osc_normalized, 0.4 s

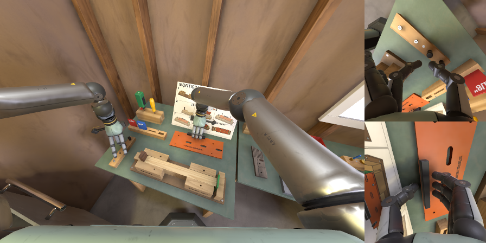R 612 -92 877, -28 7 -96, -92 25 29, 29, tips 0 -24 144, 23 22 147, 0 22 147, -23 22 147. L 514 345 947, -7 -3 -100, 95 31 -8, 13, tips 0 16 145, 23 -102 129, 0 -15 146, -23 -96 134. Base. Camera 136 3 1523, 68 1 -74, 1 -100 0

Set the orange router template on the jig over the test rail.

[0.000, 0.000, 0.000, 0.000, 0.000, 0.000, 0.54, 0.000, -0.002, 0.007, 0.000, 0.000, 0.000, 0.000, 0.000, 0.000, 0.000, 0.000, 0.000, 0.027, 0.042, -0.050, -0.004, -0.003, 0.221, 0.78, 0.000, 0.000, 0.000, 0.000, 0.000, 0.000, 0.000, 0.000, 0.000, 0.000, 0.000, 0.000, 0.000, 0.000, 0.000]
